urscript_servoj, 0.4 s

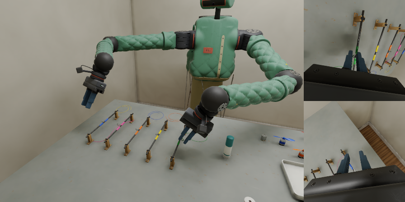R joints 91 67 -91 93 59 -71 -117, 894 -605 950, 49 -30 -82, -53 -85 0, 30. L joints 76 9 -72 63 88 -78 -145, 942 -161 860, -3 -44 -90, -24 -87 44, 13. Torso joints 582. Camera 1506 -152 1304, -87 -21 -44, -22 97 -2
servoj([1.5834, 1.1676, -1.5891, 1.6257, 1.0273, -1.2477, -2.0338]) # right
rq_move(185) # right
servoj([1.3201, 0.1643, -1.2582, 1.1071, 1.5407, -1.3543, -2.5310]) # left
rq_move(225) # left
set_torso([0.582])

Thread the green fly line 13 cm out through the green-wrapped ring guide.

servoj([1.3138, 0.1607, -1.2594, 1.1055, 1.5367, -1.3484, -2.5326]) # left
